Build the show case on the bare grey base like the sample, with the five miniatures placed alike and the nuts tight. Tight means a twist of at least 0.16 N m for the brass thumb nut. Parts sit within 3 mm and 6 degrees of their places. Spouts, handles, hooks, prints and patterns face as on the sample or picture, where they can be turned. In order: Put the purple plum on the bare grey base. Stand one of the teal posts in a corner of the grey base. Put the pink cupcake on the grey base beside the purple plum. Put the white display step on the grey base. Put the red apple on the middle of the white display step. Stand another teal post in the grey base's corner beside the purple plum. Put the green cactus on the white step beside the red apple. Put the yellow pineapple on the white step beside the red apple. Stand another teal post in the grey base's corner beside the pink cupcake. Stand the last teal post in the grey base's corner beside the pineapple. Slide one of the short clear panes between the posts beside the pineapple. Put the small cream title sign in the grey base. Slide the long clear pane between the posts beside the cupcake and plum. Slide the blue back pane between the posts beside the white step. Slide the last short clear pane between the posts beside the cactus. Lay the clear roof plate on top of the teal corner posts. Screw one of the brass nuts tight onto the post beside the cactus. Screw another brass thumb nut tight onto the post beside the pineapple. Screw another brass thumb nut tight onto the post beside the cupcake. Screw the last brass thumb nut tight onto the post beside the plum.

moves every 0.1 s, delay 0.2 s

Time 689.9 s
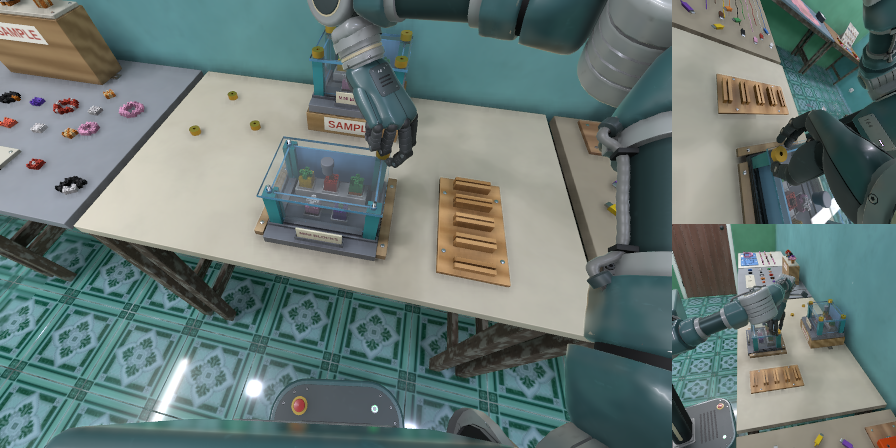C557 R522583341500600500561500421030t515524625i524569625m506569625r490540566l478539560e564522309 E502557

R499499500500503500500i500495500
R499500499500504500500t501500500i500496500m500496500e498498500
R500500499500504500500t500502500i500499500m500501500
R499499499500508500500t501507498i499498499m500499499r500500498l501501498
R499499499500513500500t501512497i499496498m500497498r500500497
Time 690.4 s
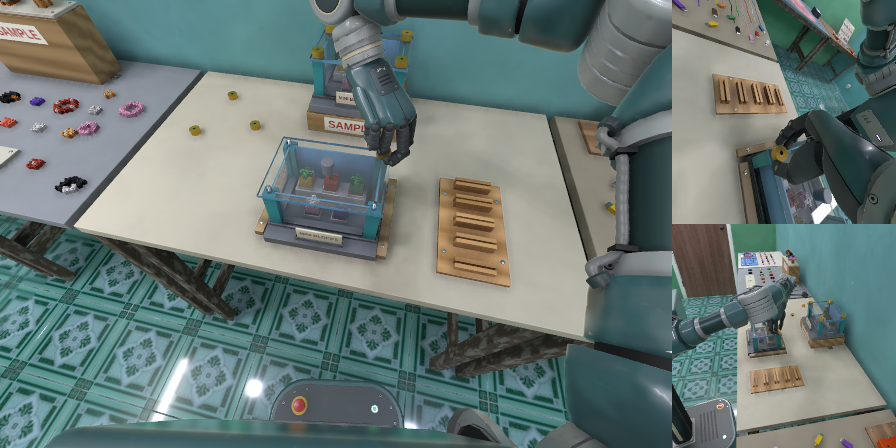C557 R521583342500600500557500418023t515527624i524564626m506565625r490540566l478539560e564522308 E502557

R500500499500521500500t502513497r500500497l501501497
R500500498500530500500i499494498m500496499r500500497e509503498
R499499498500541500500r500500497l500500498
R499499498500549500500r500500497l500500498e523502493
R499500499500553500500t502511497i499493498r500500497l500500498
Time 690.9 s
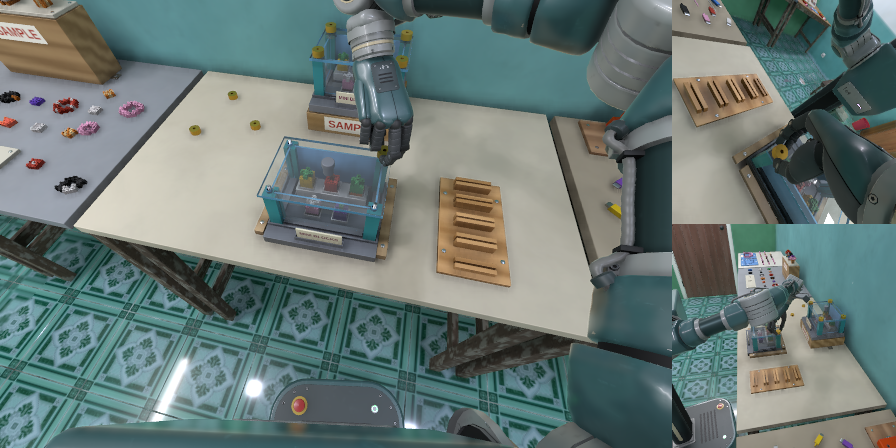C557 R521583342500600500522500402018t514530624i523563625m506563624r490540562l479540556e566522308 E502557

R498500499500553500500r500500497l500501498
R498500498500553500500e544515482
R499500498500554500500i499493499r500501498l500501498e548519477
R499500499500554500500
R499499499500554500500
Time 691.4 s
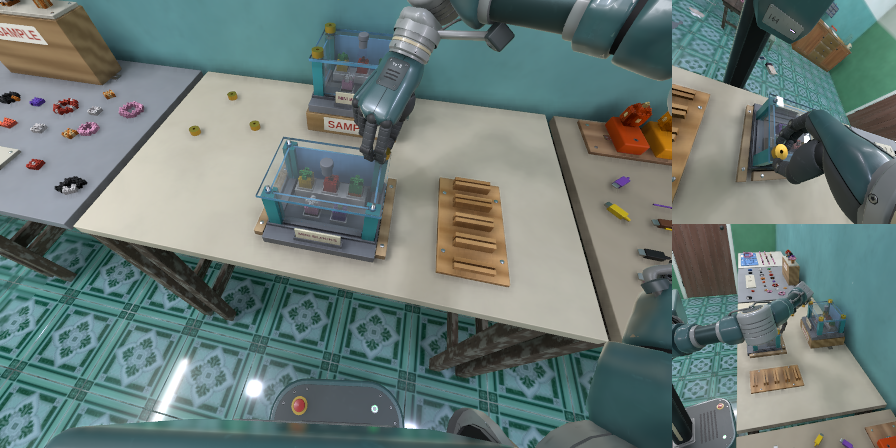C557 R521583342500600500431500428018t514530624i524563625m507563624r490540558l478541553e584525301 E502557

R499499499501554500500r500501499l500501499
R498500500501553500500e523482468
R498500500500549501500t502510497i499494498r499501499
R498499500500545501500t502509498r499501499e502467476
R498499500500540501500r499502499
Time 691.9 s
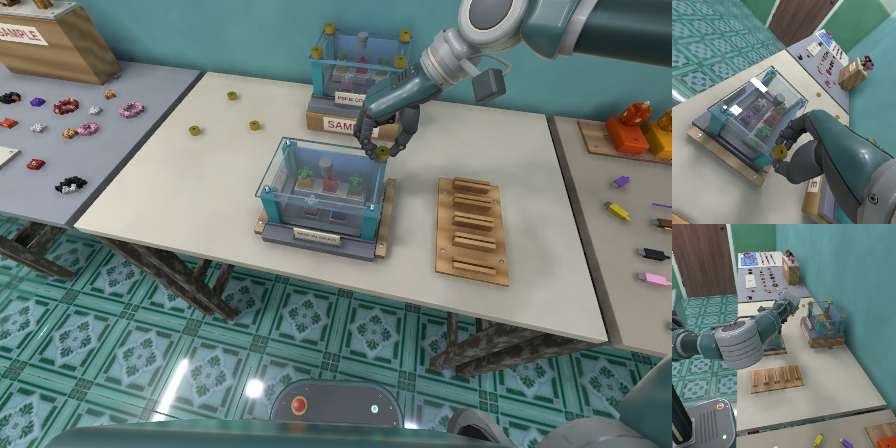C557 R521583342501600500402501519018t514530624i524563625m507563624r490541557l478542551e602523285 E502557

R497499500500534500500m500498500e483457486
R497500500500530500500i499495499
R498500499500528500500
R499500499500528500500i499497499m500499500e471467493
R499500499499529499500t503508498e478480498
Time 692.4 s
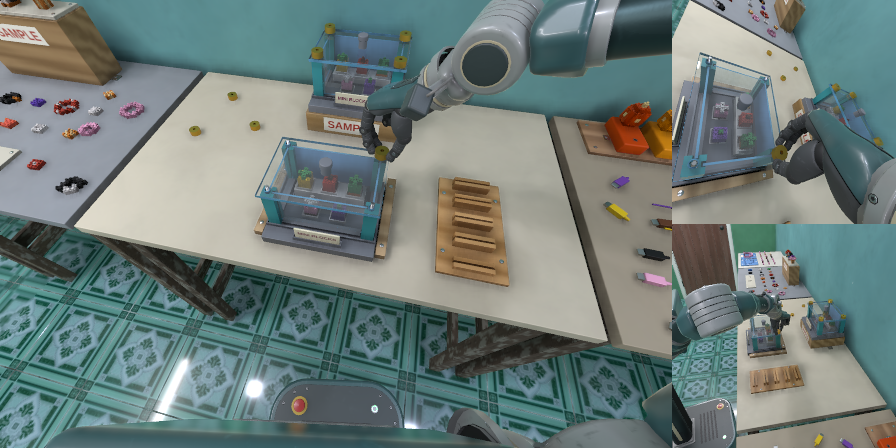C557 R521583342500600500434500575018t514529624i524562625m507562624r489543556l478542551e596503276 E502557

R499499500500529500500t503507498i500497499m500500499e486492503
R499499500500530500500t503506499r500500501e493502509
R499500500500538499500l501499500e495511519
R499499501500548499500t503509498i499495499m499497500e491518530
R499498502500553500500t502510497m499497499e485522537
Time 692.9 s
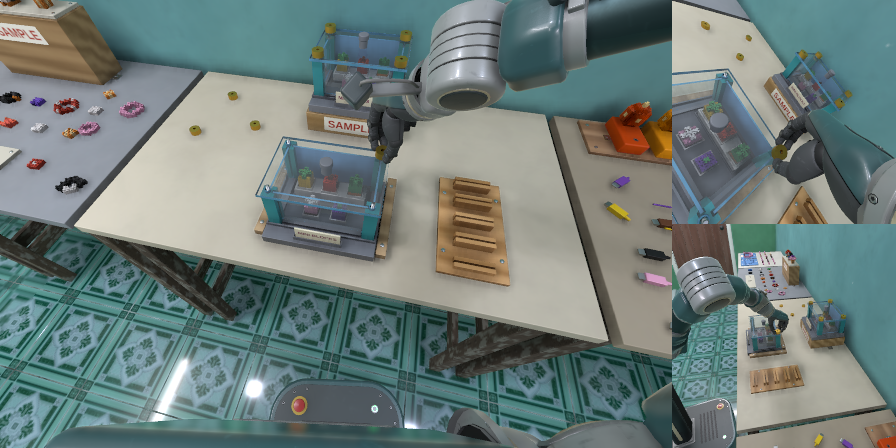C557 R522583342499600500483500598019t515530624i524563625m507564624r490543556l478542551e586493275 E502557

R499499501500554500500t502511497i499494498m500497499r500500499
R499499500499555500500t502509498i499494498
R499498499499555499500i499495499m500498500
R499499499499554499500
R499499499499553499500t502508498i499496499m500499500
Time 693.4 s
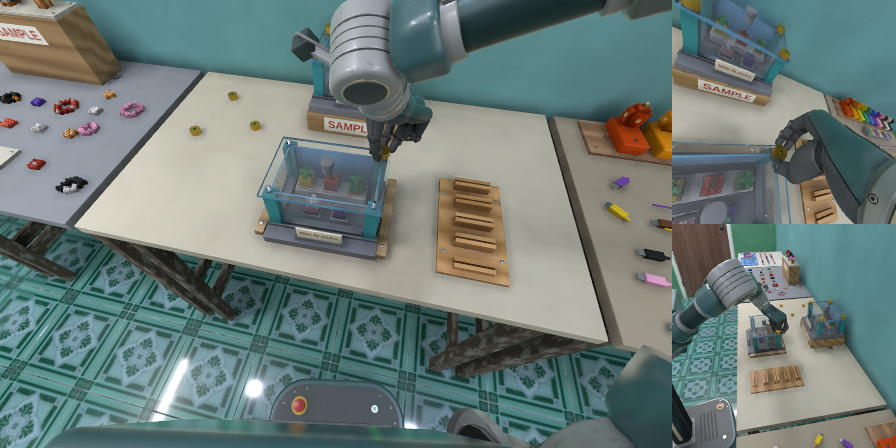C557 R522583343499600500572500570018t514529624i524562625m506563624r490543556l478541551e574498290 E502557

R499499499499545500500t502507499i499497499r500500501e473507514
R499499498499534500500t502505499i499498499m500501500l500500501
R499499498499519500500t503504499r500499503l500499502
R499499499499507500500r500499503l501499503
Rt502504499r500499503l501499503
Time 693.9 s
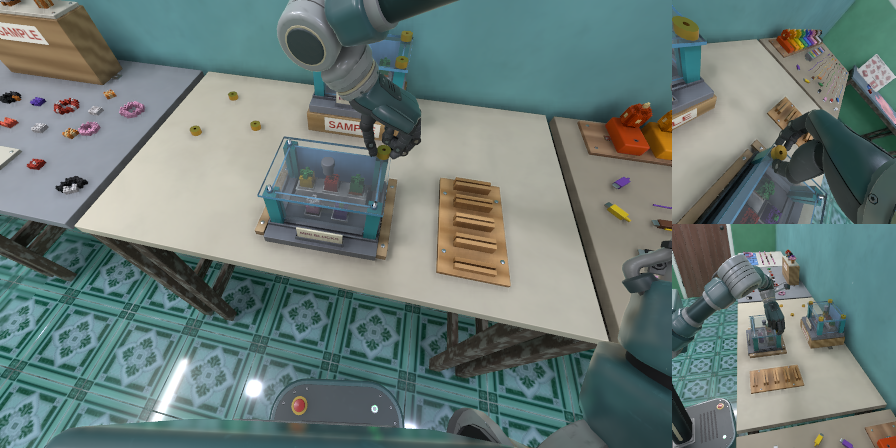C557 R522583342500600501600500498019t514529625i524563625m506563625r490543557l478541552e558501298 E502557

Rt501507499i500497499m500499500r500499502
Rt501507499
R499498499500499500500t500502500i500499500r500500499l500500499
R499498499500497500500t500499500i500501500m500501500
R500497499500493500500t500498500i499501500m500502500
R500497499500488500500t500498500i499502500m500503500
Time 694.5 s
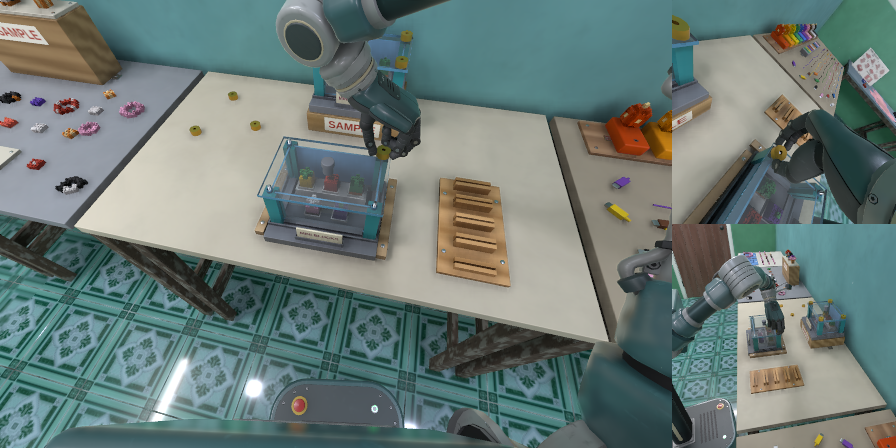C557 R522583342500600500600500497020t515528625i524563625m506563625r490541560l479540554e557501299 E502557

R499498499500473500500t500498500i500503500m500503500
R499500499500455500500t500497500i500504500m500503500e524493486
R499500498501446500500i500504500r500500501l500500501
R499499498501445500500t500499499m500502500r500500502l500500502
R498499499500445500500r500499505l501499504e548507481
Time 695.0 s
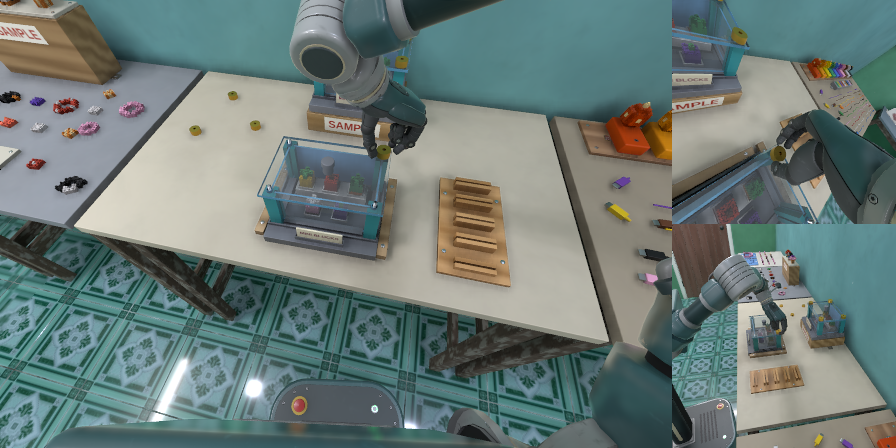C557 R522582342500600500588500547028t515524625i523567625m506567625r490541560l478540554e564499295 E502557

R498500500500445500500l501499504
R499500499501445500500i501500500r500499503e552519477
R500500498501445501500r500500502
R499500498500450500500l500500501
R499500500500457500500e529522486
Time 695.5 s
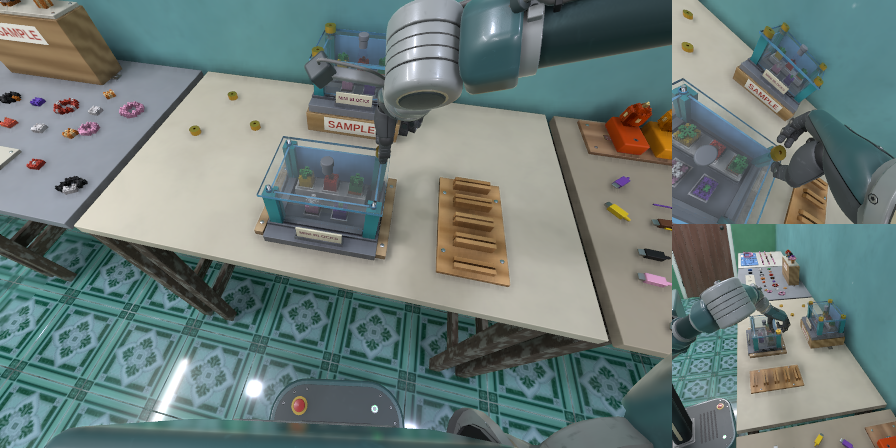C557 R521582342501600500505500600030t515524624i524569625m506569625r490540565l479539559e589503285 E502557

R498500501500460501500
R499500500500461501500m500501501e523536498
R500500499501462500500e521547504
R501501499501461500500e514550509
R500501499500459500500
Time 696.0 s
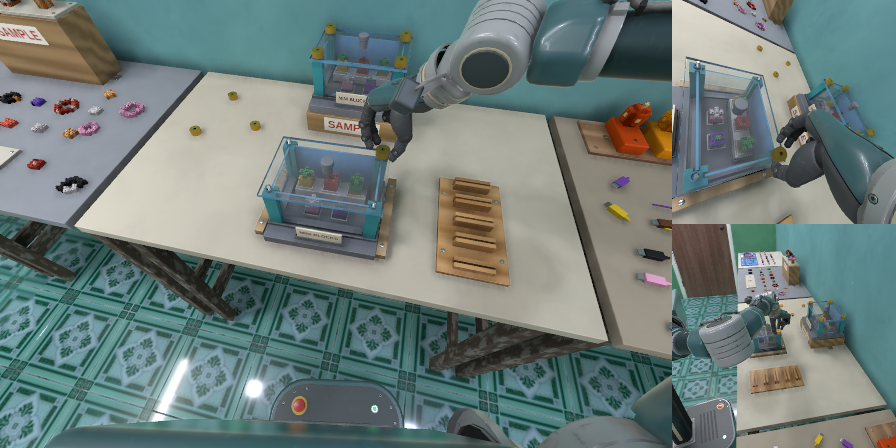C557 R521582342500600500432500573030t515524624i524569625m506569625r490540566l479539559e604518279 E502557

R500500499500456500500
R498499499501452499500
R499500498501447499500
R499500498500444500500e470512533
R499500499500444500500
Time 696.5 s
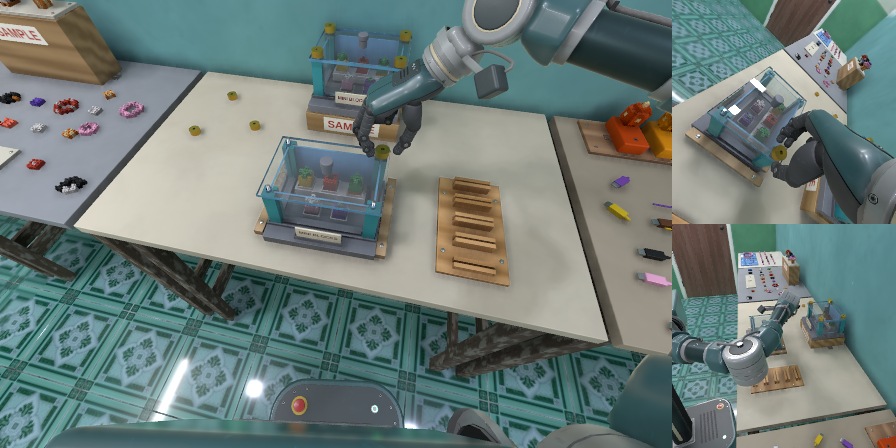C557 R521582342501600500400501501030t515524624i524569625m506570626r490540566l479539559e605536287 E502557

R499500499500444500500
R499500499500444499500e457501530
R499500499501444499500
R499500499501444499500e459490520
R500501500501444498500e460473513
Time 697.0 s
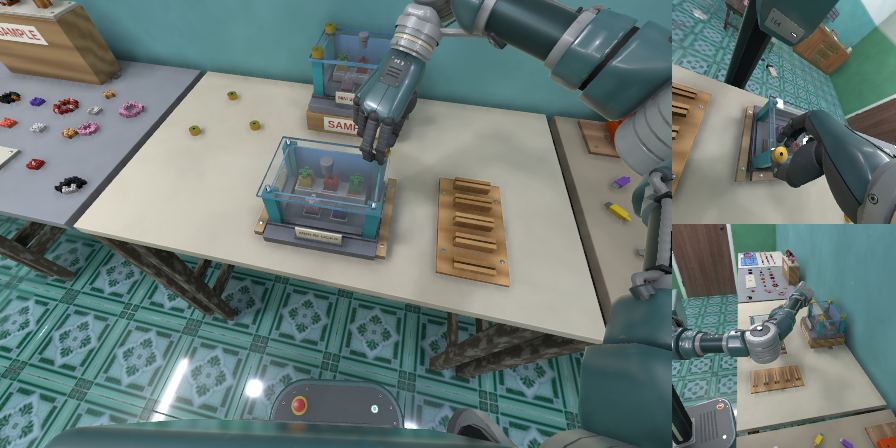C557 R521582341499600500449499414030t515524624i524569625m506570626r490540566l479539559e586541303 E502557

R499500500501445498500e461455505
R500499499501451498500e467458501
R500499499501460499500e478471498
R500501500501473499500e487484498
R500502500500484499500e491491499
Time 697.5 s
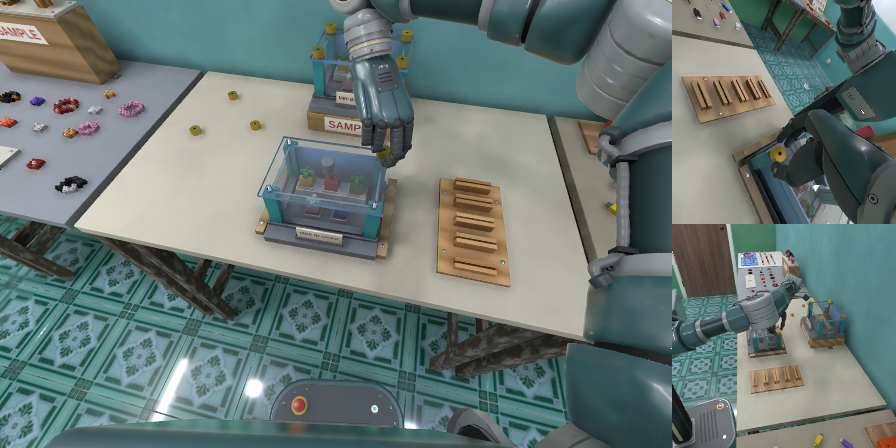C557 R522583342500600500542500409030t515524624i524569625m506570626r490540566l479539559e567526309 E502557

R500502500500492500500
R499501499500497500500
hold
hold
R499500499501502500500i500498500m500499500
R499500499501503500500t500504500i500495500m500495500
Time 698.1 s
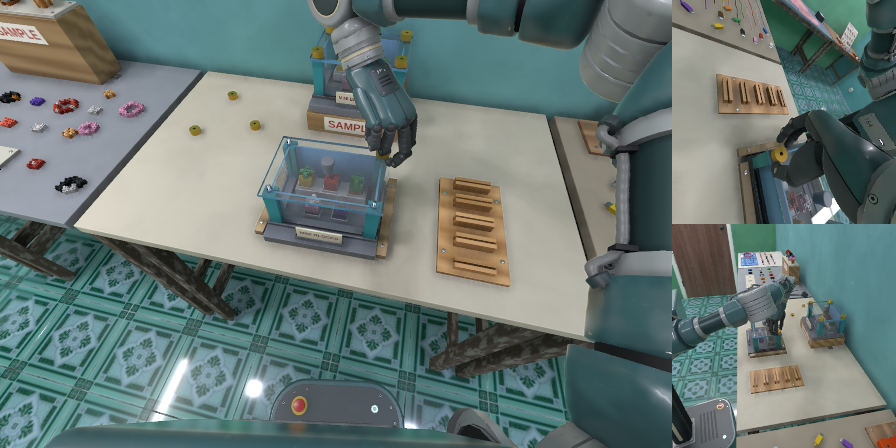C557 R522583342500600500561500421030t515524624i524569625m506569625r490540566l479539559e563521308 E502557

R499500499500504500500i500495500
R499500500500504500500t500504500m500496500
R499500500500508500500t501502500m500500499
R499499499500513500500t501506499i499497499m500499499r500500498l500501498
R499499499500521500500t502511497i499495498m500497498r500500497l501500497e504501499
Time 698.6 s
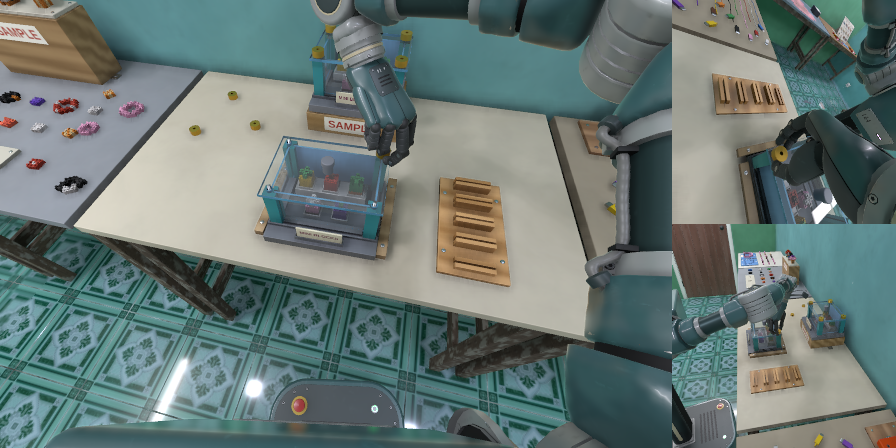C557 R522583342500600500557500418022t514527624i524564625m506564625r490540566l479539559e563521308 E502557

R499500498500530500500r500500497l501501497
R499500498500541500500t502511497i499494499m500495499r500500497l501501497e515502496
R499500498500549500500r500500497
R499500499500553500500r500500497l500500498
R499500499500554500500r500500497l500500498e539510486
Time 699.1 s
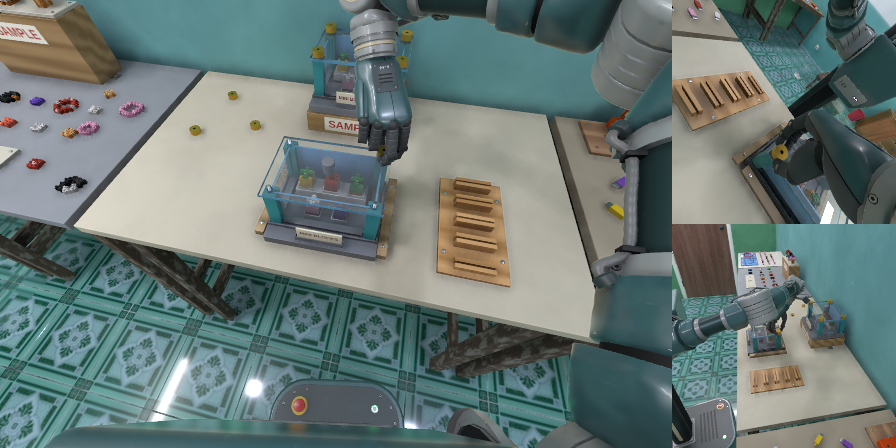C557 R521583342500600500513500401018t514530623i524562625m506563624r490540562l479540556e568522307 E502557

R499500499500553500500l500500498e546519482
R499500499500553500500r500501497l500501498
R499500499500554501500
R499500499501554500500t502509498i499495498m500497499l500501499
R499500499501554500500r499501499l500501499e531489467
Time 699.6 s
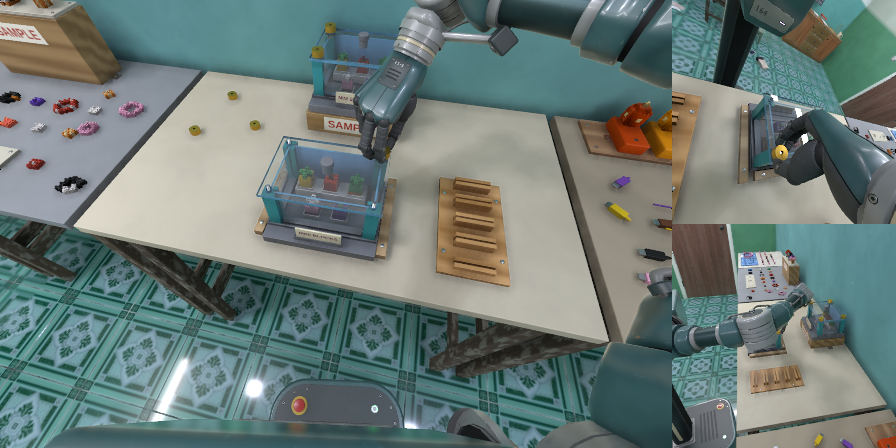C557 R521583342501600499424500435017t514529624i524562625m506562624r490541558l479540553e588527299 E502557

R499500499501553500500t502508498i499496499
R499500499501549500500r500501499e513473471
R498500499500545500500r500501499
R498500499500539500500e489459481
R498500499500532500500
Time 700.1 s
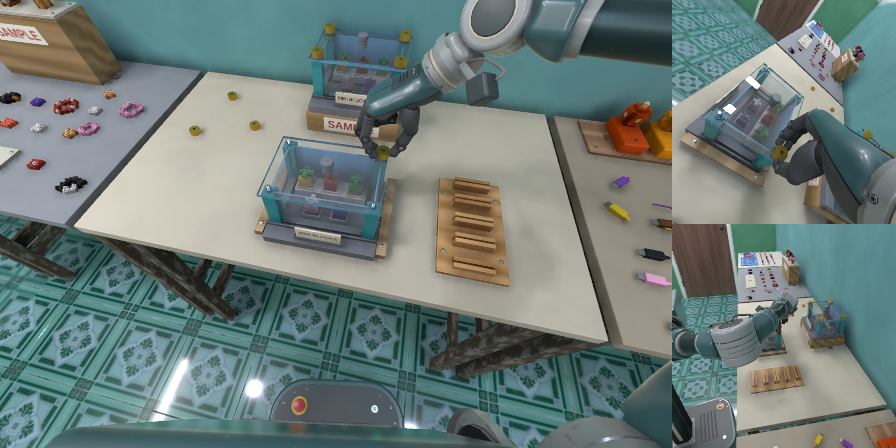C557 R521583342500600500404500527018t514529624i524562625m506562624r490542556l478542551e602519282 E502557

R498500499500528500500
R499500499500526500500e471461491
R499500499500526499500e476473495
R499500499500528499500t503508499m500498499e481483499
R499500499500529499500t503507499i500497499e486490503
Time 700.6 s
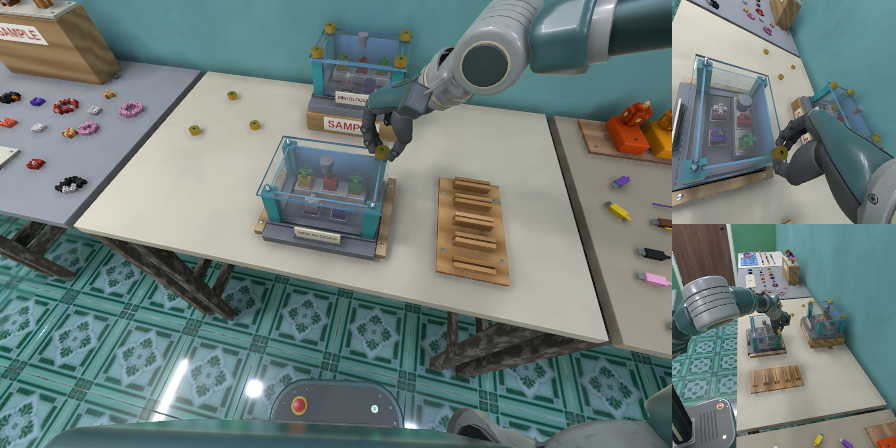C557 R521583343499600500436499577018t514529624i523562625m506562624r490543556l478542551e592497275 E502557

R499500500500529499500e492499508
R499500500500535500500t503506499e496509515
R500500500500545500500t503505499i499497499r500500501e493516525
R500499501500552500500m500498499l501500501e487522535
R499499501500555500500t502504499i499497499l501499501e475516535
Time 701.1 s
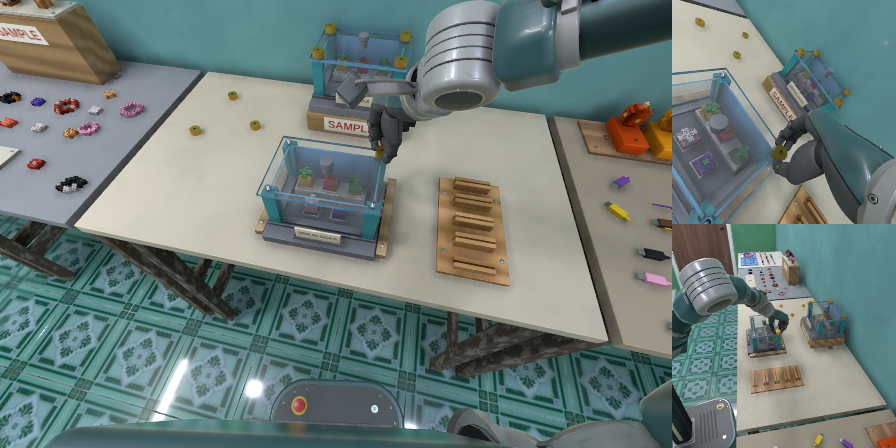C557 R521583343500600500486500599018t514529624i524562625m506562624r490543556l478542551e586494277 E502557

R499499500500555500500m500499500r500500501
R499499499499554499500t502506499
R499499499499554499500t502507498e457499520
R499499499499554500500m500498499r500500499
R499499499499548500500t502508498i499496499m500497499
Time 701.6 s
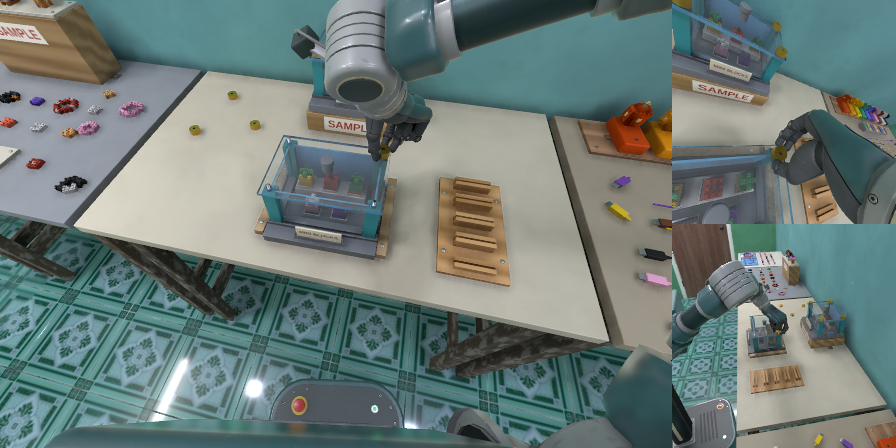C557 R522583343500600500575500567019t515528624i524562625m506562625r490542557l479541552e571499293 E502557

R499499499499537500500e479506511
R499499499500523500500t502510498i499495499m500496499r500501499l500501499
R499499499500510500500
Rt502509498
R499499499t502507499i500496499m500497499
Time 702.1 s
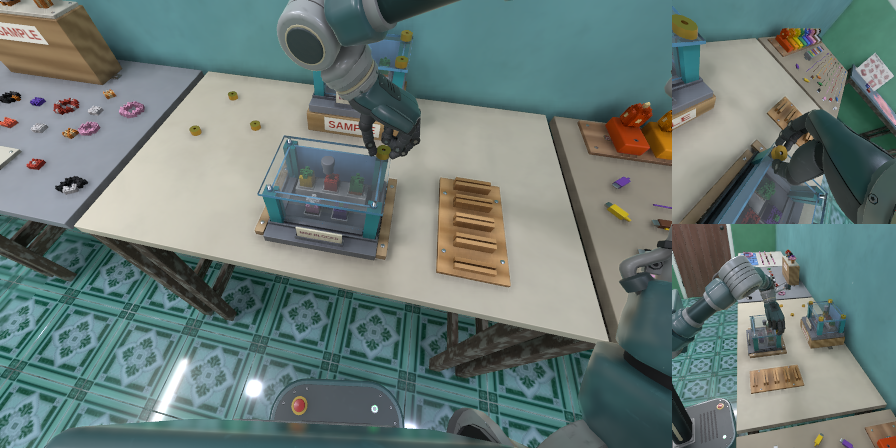C557 R522583343500600501600500498018t515529624i523562625m506562625r490542557l479541552e558501299 E502557

Rt500501500i501500500m500501501r500499501l500500501
Ri500499500m500501500
R499498499500498500500t500501500i499500500m500500499r500501500l500500499
R499497499500495500500t500500499i499501500m500500499r500501499l500500499
R499497499500491500500t500499500i499502500m500501500
R499497499500478500500t500498499m500502500
R499499499500459500500t500497500i500503500m500503500
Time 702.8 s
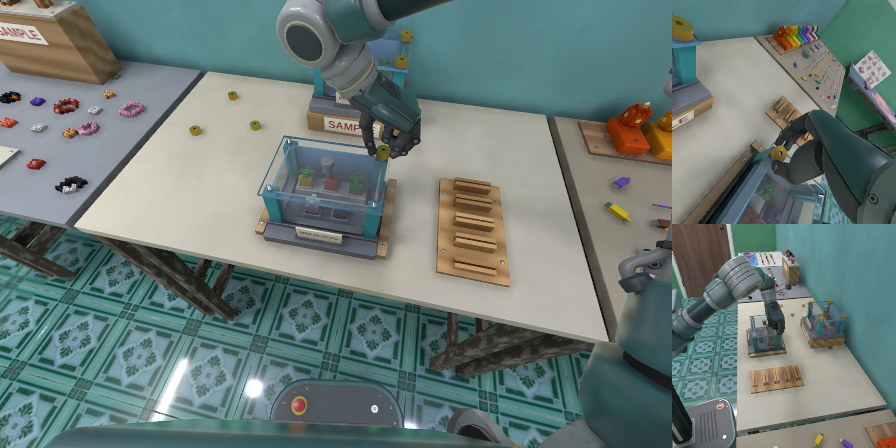C557 R522583342500600500600500499021t515527625i523563626m506563625r490543557l478542551e558501299 E502557

R499499499500448500500t500496500i500503500m500504500e533494484
R499499499501445500500t500499500i500505499m500504500r500499502l501499502
R499500499501445500500r499500504l501498503e546504480
R499500498500445500500i501502500r500499504l501498505
R499500498500445500500r500499503l500499503e553518477
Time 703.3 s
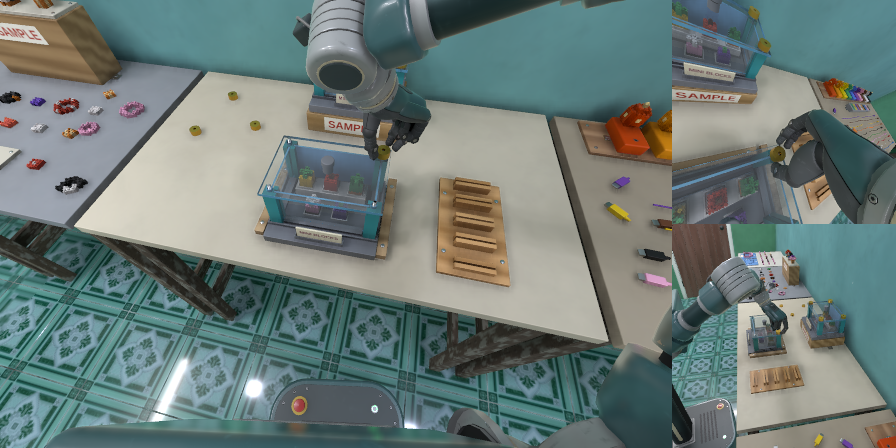C557 R522582343500600500574500567029t514523624i523567625m506567625r490543557l478542551e571499292 E502557

R499500499500444501500r500497504
R499500499501448501500m500501501r500498504l500500502e543525479
R499500499501455501500
R499500500501460500500r500500502
R499500500500461500500r500500502l500500502e522533496
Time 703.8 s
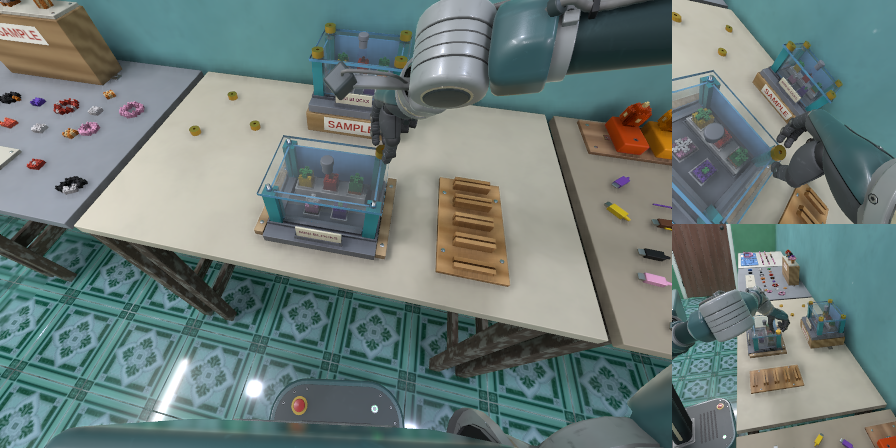C557 R521582342500600500482500598030t514524624i524569625m507569625r490540563l478540556e596508281 E502557

R500500500500462500500e520544503
R500500500500462500500e516549508
R500500499500459500500l501500501e507543512
R500501498500456500500
R499500498501453500500
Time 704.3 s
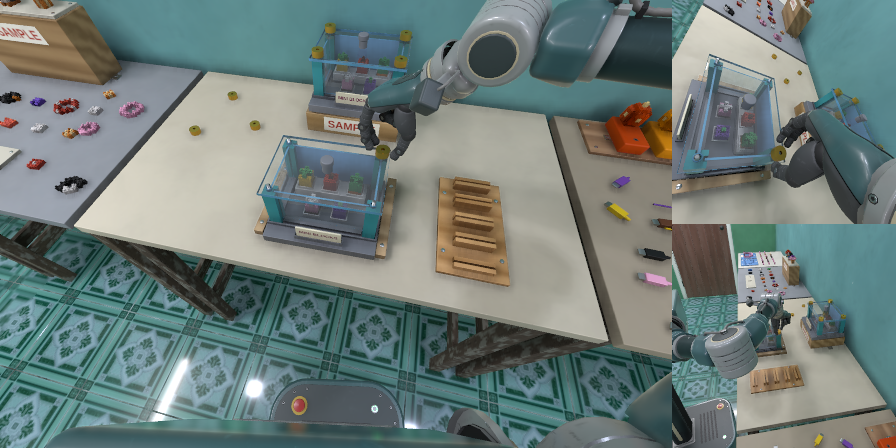C557 R521582343500600500421500561030t514524624i524569625m507569626r490540566l478539559e607527281 E502557

R499500499501449500500
R499500499500445500500e472512532
R499500499500444500500
R498499499501444499500e461505533
R499500499501444499500
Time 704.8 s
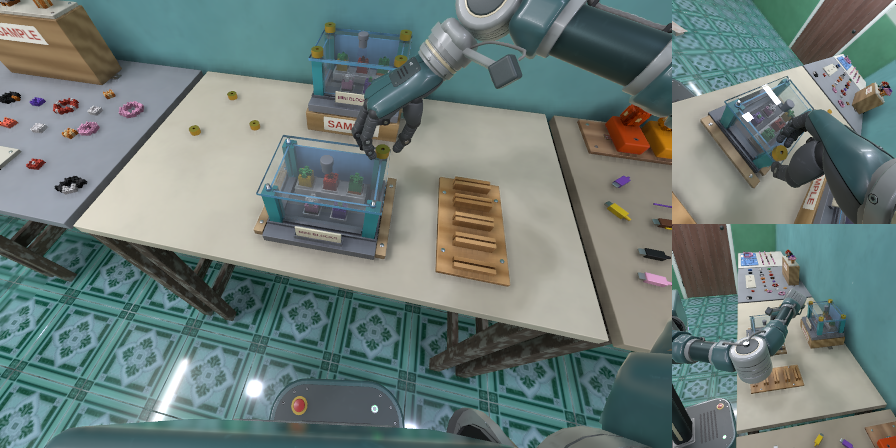C557 R521582342500600500403500476030t514524624i524569625m507569626r490540566l479539559e600539293 E502557

R499500499500444499500e456498527
R499501499500444499500e458494522
R499500499501444498500e459478516
R499500500501444498500e460460508
R500500500501448498500e464456502
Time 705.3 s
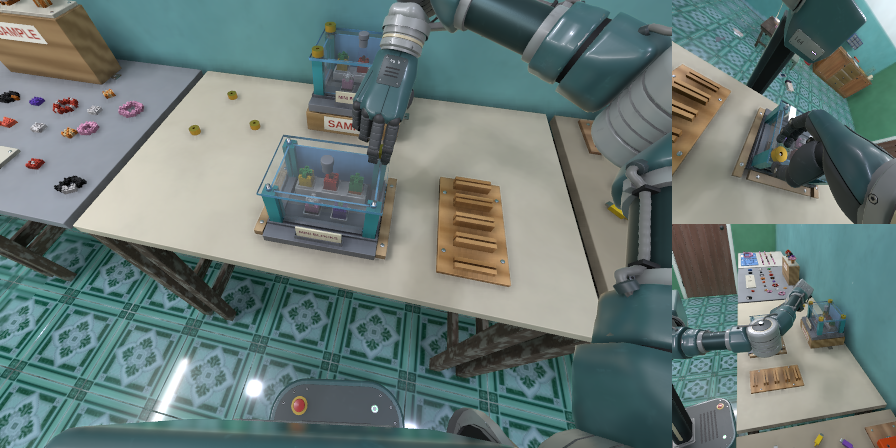C557 R521583342498600499472499404030t514524624i524569625m507569626r490540566l479539559e579540307 E502557

R500500500501458499500e475467498
R500501499501469500500e485480498
R500501499500480500500
R500501499500490499500e494495500
R499501500500496499500
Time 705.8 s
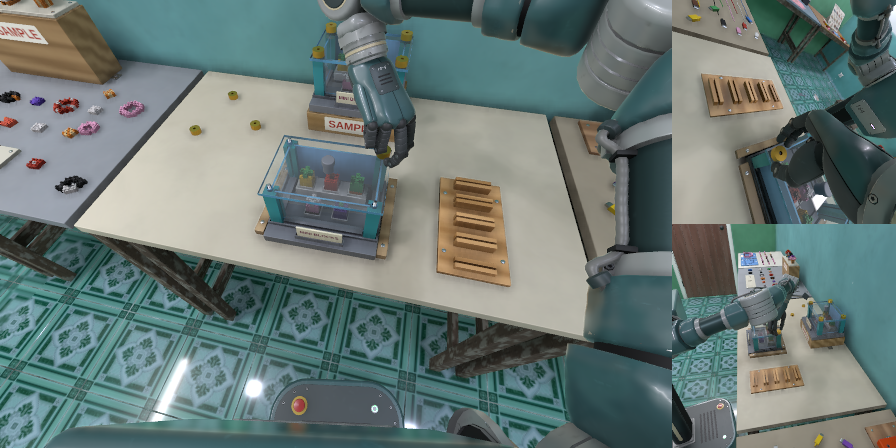C557 R522583342499600500553500415030t514524624i524569625m506569625r490540566l479539559e564522309 E502557

Rt501500500
R499501499
Rt501500501
R499501499500501500500t500504500i500495500m500495500
R499501499500503500500
R499501499500504500500t500505500i500495500m500495500
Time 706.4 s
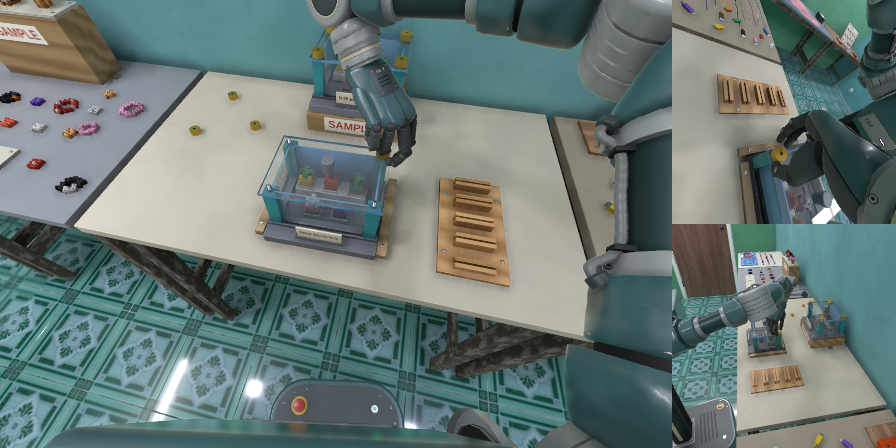C557 R522583342500600500561500421029t515525624i524569625m506569625r490540566l479539559e563521309 E502557

R500500499500504500500t501503500i499499500m500499500
R500500499500506500500t501507499i499497499m500498499r500501498l500500499
R500500499500510500500t501511497i499496498m500496498r500500497l500500497
R499500499500517500500t502512496i500495498r500500497
R499500499500525500500t502512497i499494499m500495499r500500497l501500497e505502499
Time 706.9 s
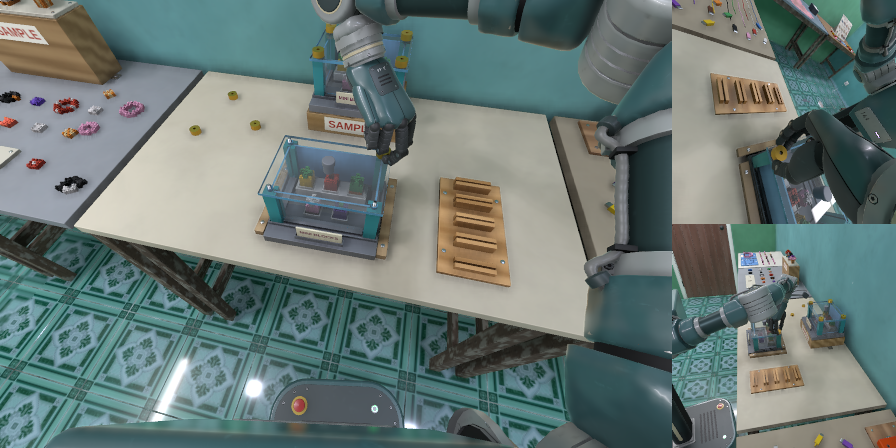C557 R522583342500600500554500416020t514528624i523563625m506563625r490540565l479539559e563521308 E502557

R499500499500534500500i499494499m499495498r500500497
R499500498500544499500m499494498r500500497l501501498e518503495
R499500499500551500500m500495498r500500497l500500498
R498501499500554500500t502510498i499496499m500497499l500500498
R499501499500554500500t502508498r500501497l500500498e543513484
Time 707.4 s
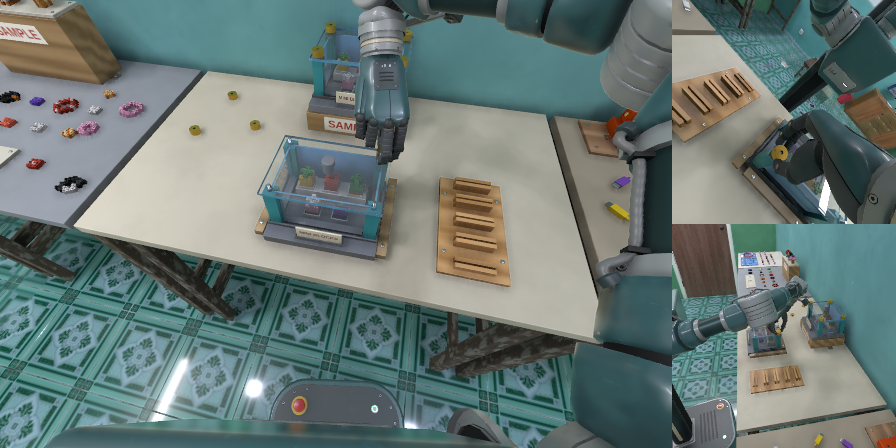C557 R521583342501600500495500400017t514530624i523562625m506562625r490540561l479540555e568522307 E502557

R499500499500554500500t502507498i500497499l500501498e548520480
R499500499501554500500m500498499
R499500499501554500500t502506498i500498499r499501499l500501499
R498500499501551501500i499497499r499502499e534492468
R498500499501546501500t503509498i499496499m500497499
